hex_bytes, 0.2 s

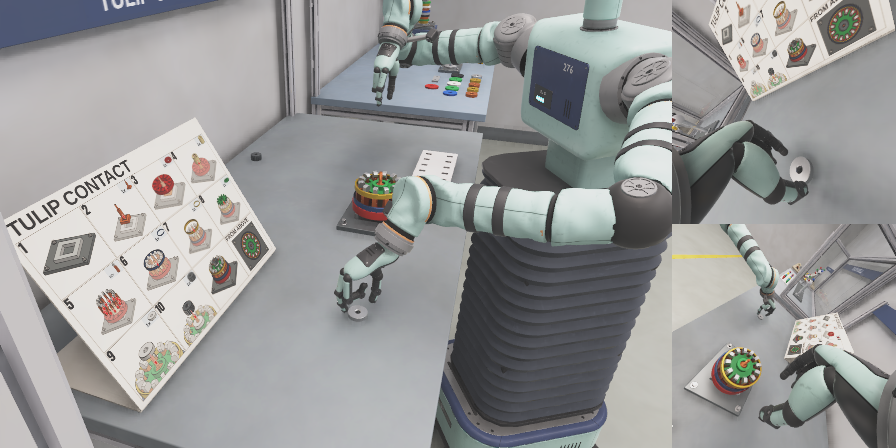R 111 317 1082, 0 100 0, -50 0 -87, 27, tips 13 12 105, 13 66 105, 5 36 62. L 42 533 638, 0 100 -1, 89 1 46, 27, tips 13 -12 104, 13 -67 105, 5 -36 62. Base. Camera 563, 0 51 86, 100 -1 0

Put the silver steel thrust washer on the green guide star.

800800800800800800AB080080080080080080080080080080280285A800800800A8A800800800800800800800800800800800800
